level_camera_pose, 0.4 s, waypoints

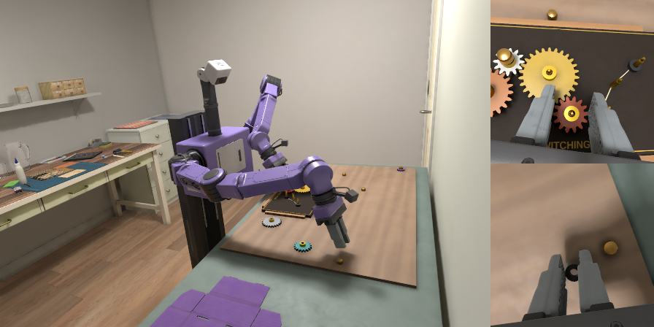R 216 507 778, 27 94 -20, -62 1 -79, 18. L 127 482 1200, 52 77 -37, -59 0 -81, 38. Base. Camera 1356, -3 31 95, 99 11 0
R554627444527594480438501421018 L532620550552577463441500419038 B500500500

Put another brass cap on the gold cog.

R548615470527594479438501421000 L555615563536590474442500419038
